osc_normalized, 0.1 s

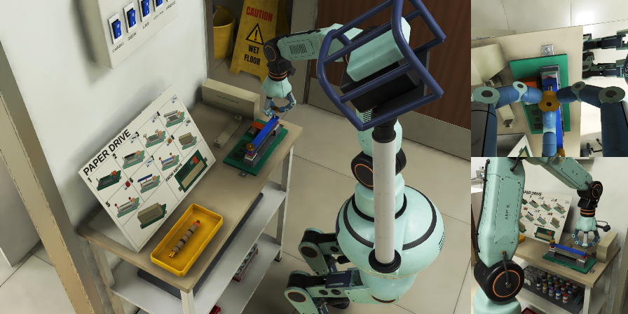R 328 -165 106, 0 0 -100, -68 73 0, 21, tips 0 -19 132, 16 9 132, -15 9 132. Base. Camera -7 1120 1272, 24 -65 -72, -94 -34 0

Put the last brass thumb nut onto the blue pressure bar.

[-0.007, -0.002, -0.009, 0.000, 0.000, 0.000, 0.92, 0.000, 0.000, 0.000, 0.000, 0.000, 0.000, 0.000, 0.000, 0.000, 0.000, 0.000, 0.000]
